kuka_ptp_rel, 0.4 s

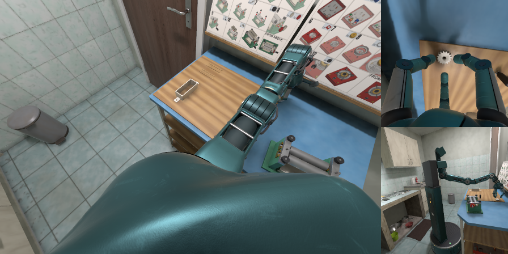R joints 59 67 41 -16 -70 -156, 388 -576 57, 0 0 -100, -12 99 0, 44, tips 0 -30 153, 26 15 152, -26 15 152. Torso joints 533. Base. Camera 91 -22 589, 45 -16 -88, -34 -94 0

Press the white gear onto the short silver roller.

PTP_REL {A1 0.09, A2 -1.14, A3 -3.78, A4 -0.52, A5 4.77, A6 1.42}
GRIP(43.8)
